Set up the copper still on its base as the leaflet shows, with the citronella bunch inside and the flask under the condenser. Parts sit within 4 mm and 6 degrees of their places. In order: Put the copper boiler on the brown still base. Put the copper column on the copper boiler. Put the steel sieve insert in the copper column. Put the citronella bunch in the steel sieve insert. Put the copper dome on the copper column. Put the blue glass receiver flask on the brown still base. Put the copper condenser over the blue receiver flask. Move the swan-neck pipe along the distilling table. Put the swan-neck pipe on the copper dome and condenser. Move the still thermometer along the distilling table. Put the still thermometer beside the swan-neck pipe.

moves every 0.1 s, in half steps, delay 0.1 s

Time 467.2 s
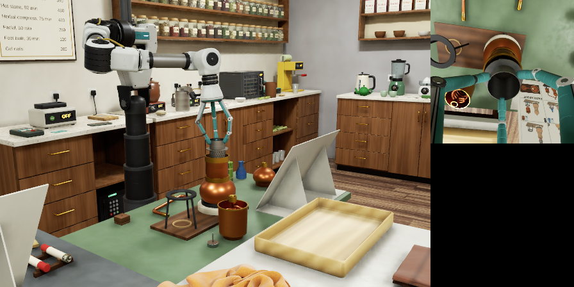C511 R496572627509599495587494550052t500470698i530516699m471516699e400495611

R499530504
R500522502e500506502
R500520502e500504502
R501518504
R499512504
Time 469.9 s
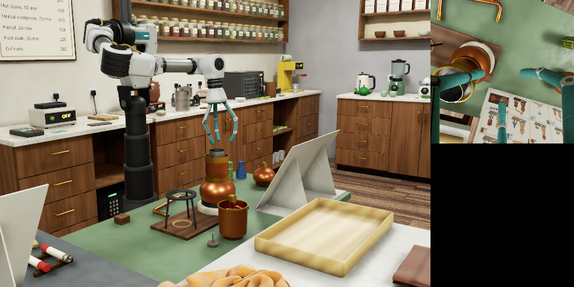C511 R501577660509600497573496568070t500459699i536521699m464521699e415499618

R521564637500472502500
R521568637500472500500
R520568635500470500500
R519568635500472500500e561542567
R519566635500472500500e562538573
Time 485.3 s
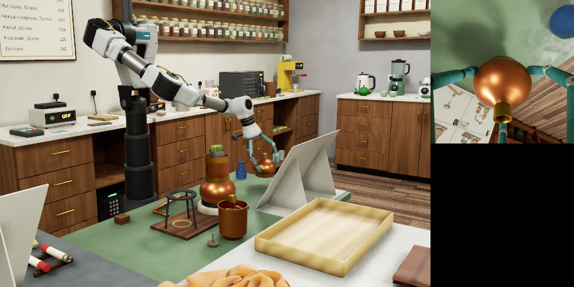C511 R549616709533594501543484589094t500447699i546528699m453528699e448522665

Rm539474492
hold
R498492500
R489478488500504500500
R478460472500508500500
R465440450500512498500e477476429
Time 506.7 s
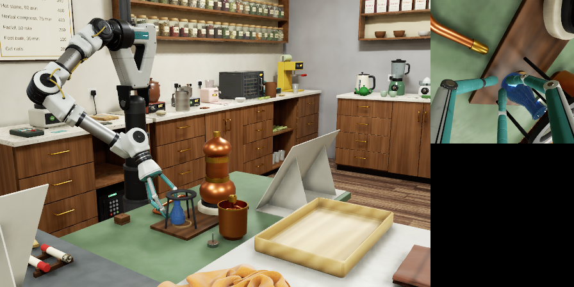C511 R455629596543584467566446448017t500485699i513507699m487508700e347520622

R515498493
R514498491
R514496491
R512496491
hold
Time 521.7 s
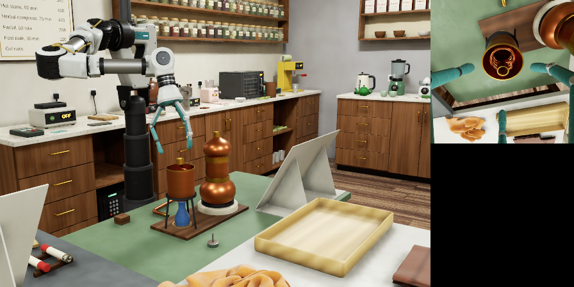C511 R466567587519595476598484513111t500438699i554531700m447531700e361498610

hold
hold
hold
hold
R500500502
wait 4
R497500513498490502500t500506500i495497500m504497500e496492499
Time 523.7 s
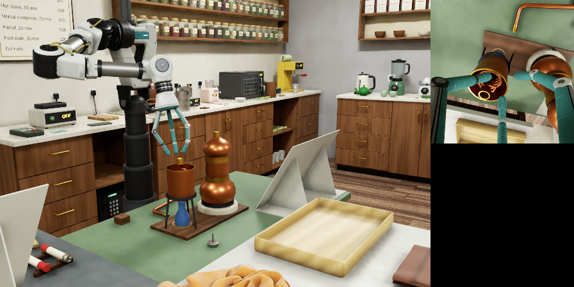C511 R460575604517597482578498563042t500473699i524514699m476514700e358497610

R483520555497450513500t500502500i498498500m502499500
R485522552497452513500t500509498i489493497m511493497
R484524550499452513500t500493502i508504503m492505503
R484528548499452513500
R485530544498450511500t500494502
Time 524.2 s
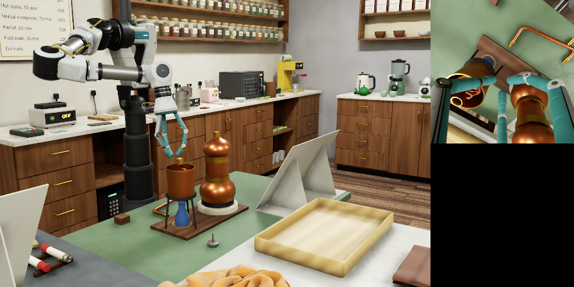C511 R457580614513598485552506585032t500477699i519511699m481511699e358498610

R484534542498450509500
R486538540500450508500m499500500
R488542539500450508500
R489544537502450508500
R489544535501450506500
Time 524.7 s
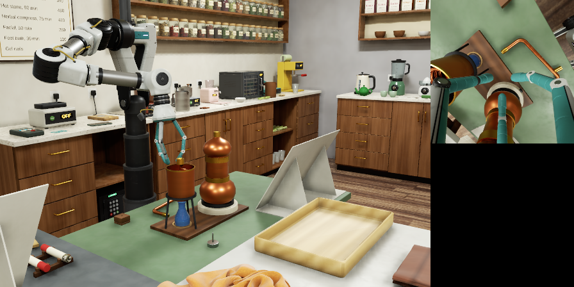C511 R454588622512599489519509598037t500475699i521512699m478512699e358501611

R489544533501450506500e498502500
R487546534501450506500
R489546533499450506500
R489546533499450506500
R489546535501450506500
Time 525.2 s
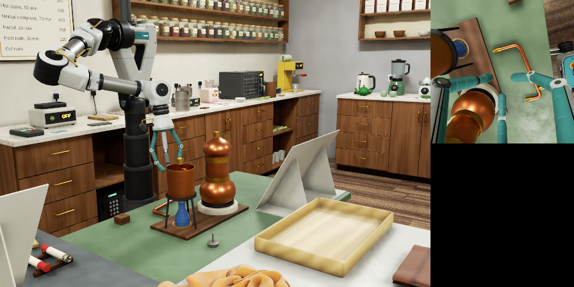C511 R451598628510599493483508598037t500475699i521512699m478512699e359502611

R489544535501450506500
R489546535502450508500
R489546535501450506500
R489546535499450506500
R489544535499450506500
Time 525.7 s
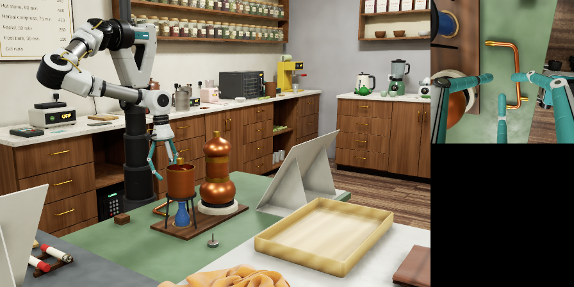C511 R449608635507600497450506586037t500475699i521512699m478512699e361506612

R489546535499450506500
R489546535502450508500
R489546535502450508500
R491542533501452506500
R490540531501454506500
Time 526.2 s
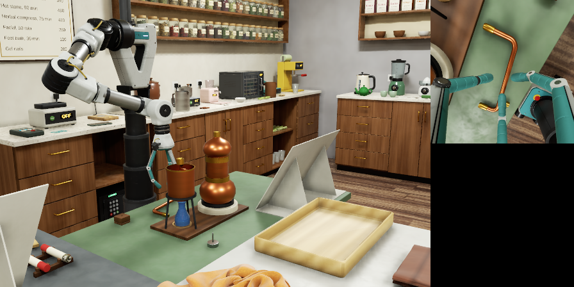C511 R447618641503600500423502564037t500475699i521512699m478512699e366510613

R492534528501462504500
R494526522501470504500
R497516515500482502500
hold
R499502504500496500500
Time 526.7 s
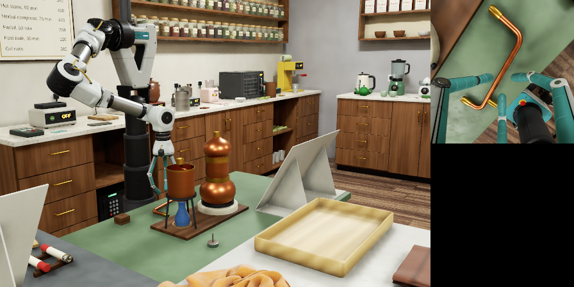C511 R445623645500600501412500548037t500475699i521512699m478512699e369512614

hold
R498498502
hold
R498508502498500500500t500502499i498499499m503499499
R498528502t500507498i491495497m510495497
R499548504t500502500i497499500m503498500
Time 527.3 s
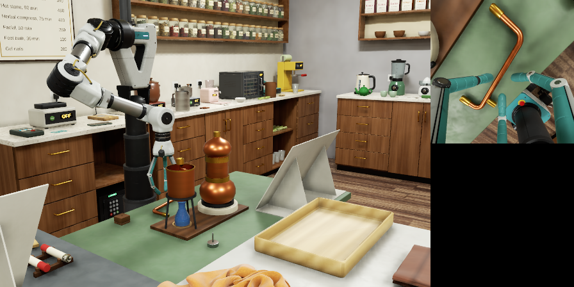C511 R445624645500600500412500547034t500476699i520512699m480512699e369513614

R498558502t500507499i491495498m508495498
R499554504498500498500t500497501i504503502m495502502
R498542502
R498528502
R500514502
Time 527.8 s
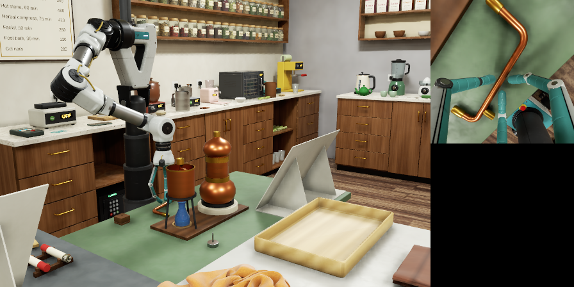C511 R445634645500600499412500547031t500478699i518511699m481510699e371517617

Ri501500500
hold
hold
Rt500504500i496497500m504497500
Rt500510500i491495500m508495500
Rt500502500i496498499m504498499
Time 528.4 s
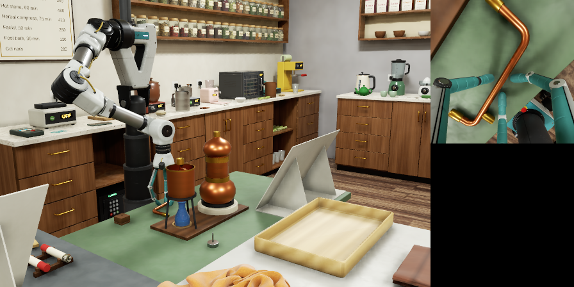C511 R445635645501600499412501547029t500479699i518510699m482510699e371518617

Rt500508497i489494496m512494496
Rt500513495i483490493m518490493
Rt500518494i479487491m521487491
Ri485489493m515489493
Rm513489494
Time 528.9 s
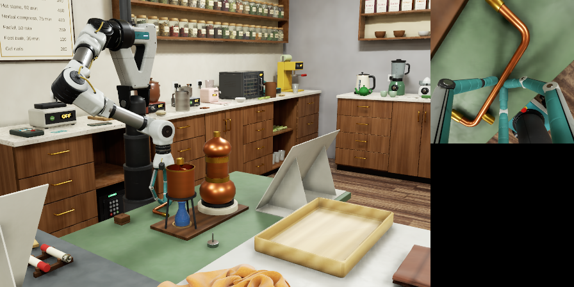C511 R445636645501600499412501547007t500485698i505506696m496506696e371518617

R500490502i487490494
R498476502
R500462502
R500450502e491472486
R500452502
R498466502
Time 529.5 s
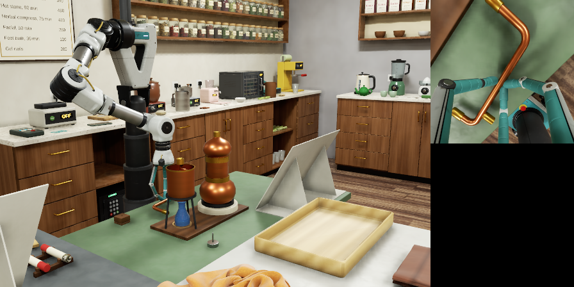C511 R445630645501600499412501547007t500485698i505506696m496506696e370515615

R498480502
hold
hold
hold
R479504519498506498500
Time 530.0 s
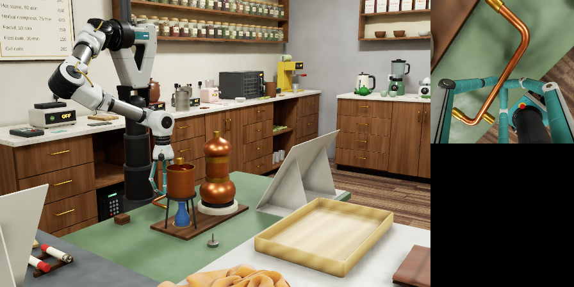C511 R445627645500600499412501547007t500485698i505506696m496506696e369513615

R456510534497512497500
R431518551496520493500
R421520560496524491500
R426524557498522492500
R441528547499518494500
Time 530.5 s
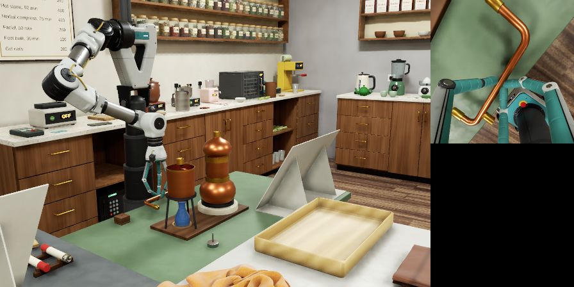C511 R435631652504600497417505556007t500485698i505506696m496506696e360516617

R463528530499512496500
R479524519
R491516508
hold
hold
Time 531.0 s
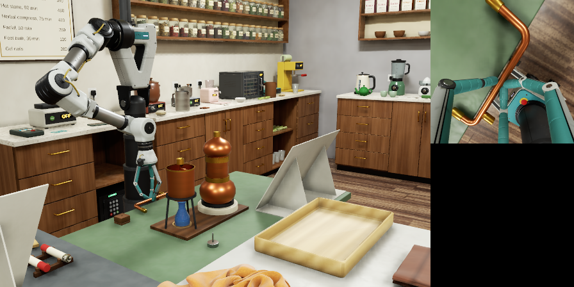C511 R429636657506600496421507561007t500485698i505506696m496506696e356519620

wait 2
Rt500514496i490491495m510491495
Rt500506498i499497499m501496499
Rt500496501i510503503m490503503
Rt500493501i514505503m486505503
Rt500493501i515505503m484505503
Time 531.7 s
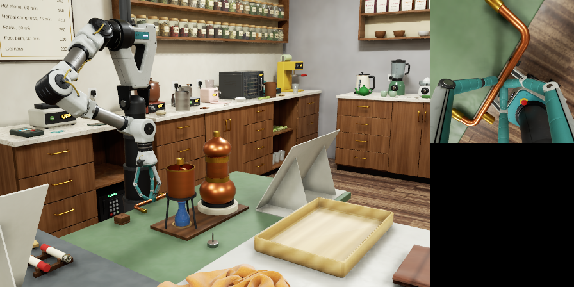C511 R429636657506600496421507561014t500483698i509507697m491507698e356519620

hold
Rt500499501i502501501m498501501
Rm501500500
R498498502497500497500t500501500
R497500505490500492500
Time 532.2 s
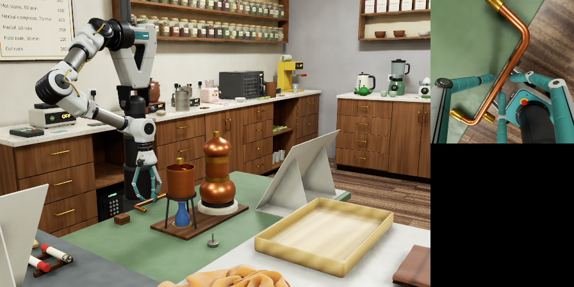C511 R429636657506600496421507561032t500478700i520511700m481511700e356519620

R495500507484500483500
R493500508476500474500
R491500508473500469500
R492502510470500465500
R492504510469500462500
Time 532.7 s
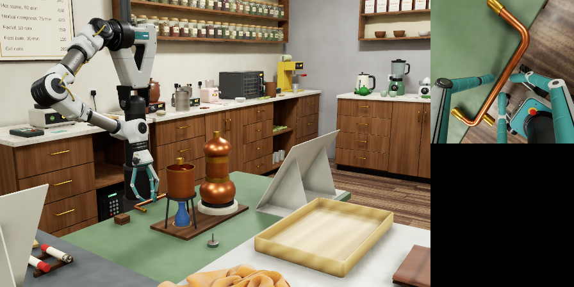C511 R428636657522596482424529559031t500478699i519511700m481511700e349523624

R492504512469500462500
R490504512471500461500
R492504512471500461500
R492506510469498462500
R492508510469498460500
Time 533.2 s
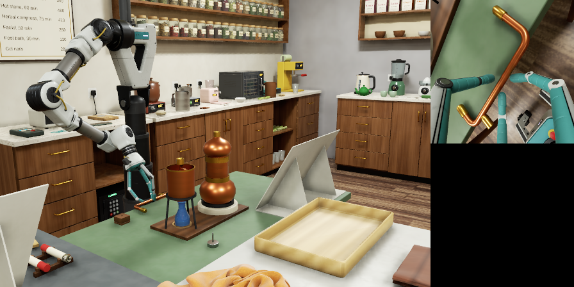C511 R428637657545581463436558550031t500478699i519511700m481511700e342529631

R494508509469498460500e494538538
R494508509469500460500
R496508509469500462500
R496508509469500462500
R495508507469498462500
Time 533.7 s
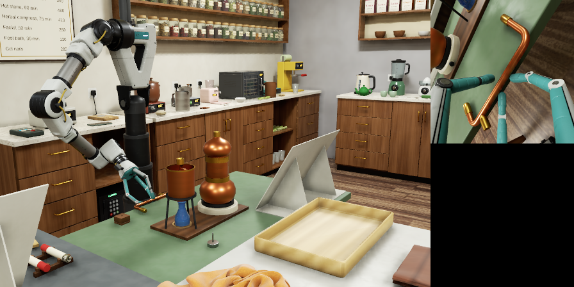C511 R428637657564557448455582535031t500478699i519511700m481511700e342538640

R497510507469498462500
R497510505472500463500
R499510504472500465500
R499508504475500470500
R499506504480500474500
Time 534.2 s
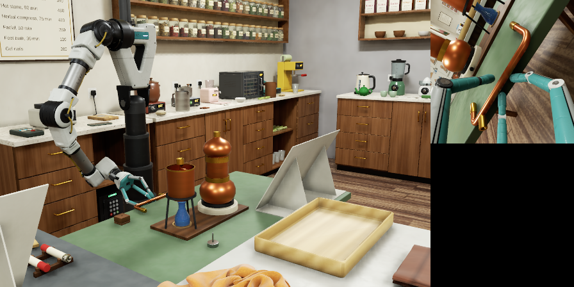C511 R429637657576527440478596517031t500478699i519511700m481511700e346549652

R499504504486500483500
R501502504492500490500
hold
hold
R500498500
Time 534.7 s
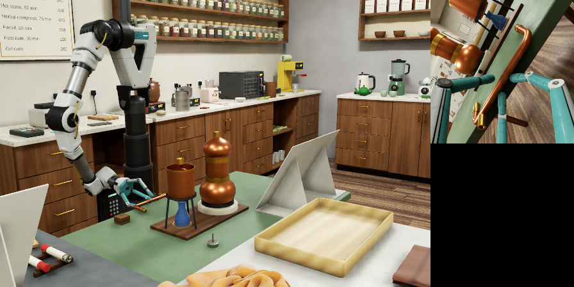C511 R429637657577517439487599511031t500478699i519511700m481511700e349552656

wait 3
R500498500
hold
hold
Rt500505500i495497500m505497500
hold
Rt500505500i495497500
Rt500505500i495497500m505497500
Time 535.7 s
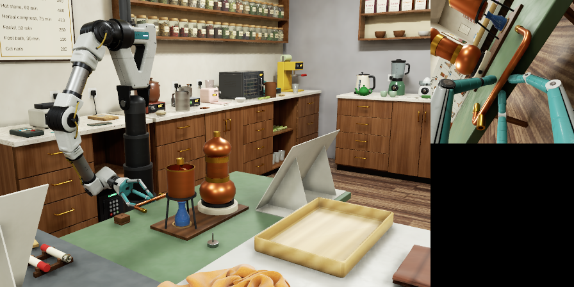C511 R429637657577517439487599511021t500483699i515509700m485509700e349552656

Rt500503499i495497498m505497498
Rt500511496i485491494m515491494
Rt500519492i476485488m523486489
R500498500t500521492i478485489m521485490
R500492500t500522492i485484492m514485493
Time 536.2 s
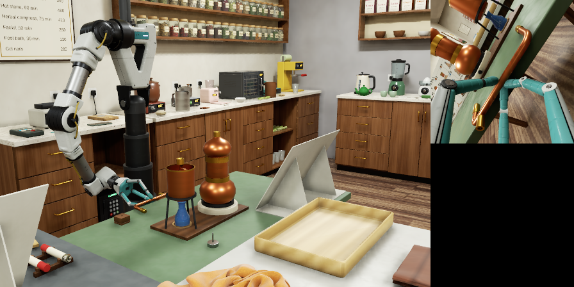C511 R429638657577517439487599511007t500486698i504507697m495507697e349552656

R502482502t500519493i488484493m512485493
R507468496i489484494m511484494
R518452490t500518494i485487492m515487492
R527446482t500517494i485488493m514488493e498474460
R534446476i486488493
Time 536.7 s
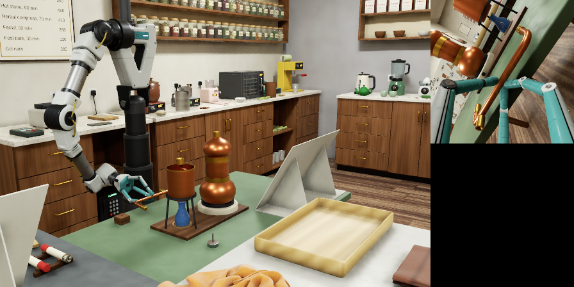C511 R431631655577517439486598511007t500486698i504507697m495507697e347549652

R530458479t500516495m512489494
R519474486i488489494
Rt500515495
Ri489489494m511490495
Rt500514495i489490495m510490495
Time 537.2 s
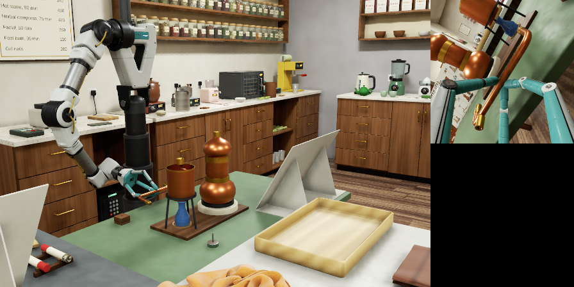C511 R435626652577518439486598511007t500486699i504507697m495507697e348546648

Ri490490495
R500496502t500513496m509491496
R503488497505500505500
R507478492513500514500
R512464487521498522500i491491496
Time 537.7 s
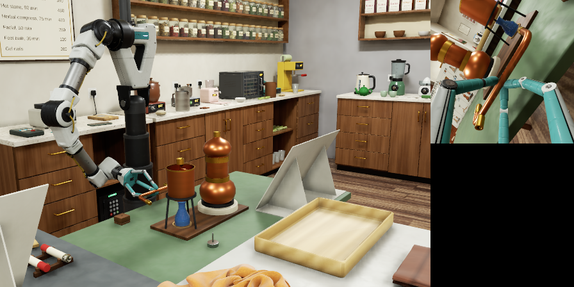C511 R435625652577521439484598513007t500486699i505507697m495507697e347544646

R515456485529496529500t500512496i492491496m508491496
R517448482531496532500m508492496
R519444482534496534500m507492496
R521442481534496534500t500511496i492492496
R521442481534494534500
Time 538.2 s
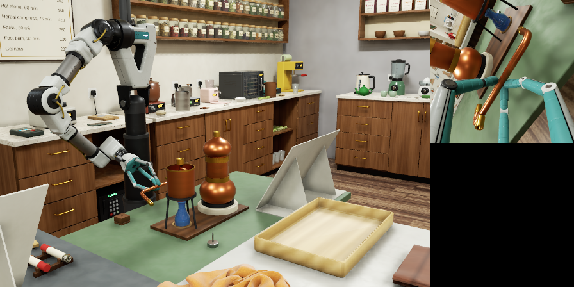C511 R438618648570550448462587533008t500486699i505507697m495507697e340529633

R523444481534494534500t500512496
R523444481534494534500i491491496m508491496e489412447
R523444481534496536500
R522444479534496536500
R524440479534496536500
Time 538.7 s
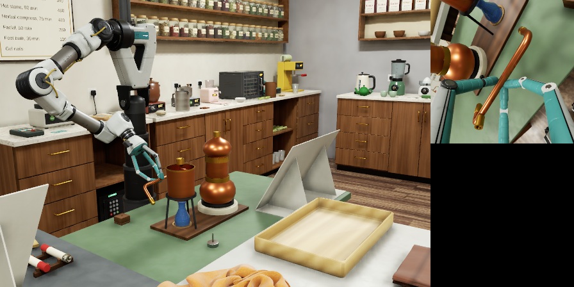C511 R441610644555576465442565549008t500486699i505507697m495507697e338513622

R525434474536496535500
R531420471536496535500
R532408467536496535500
R536392460534496536500
R540380457534494534500
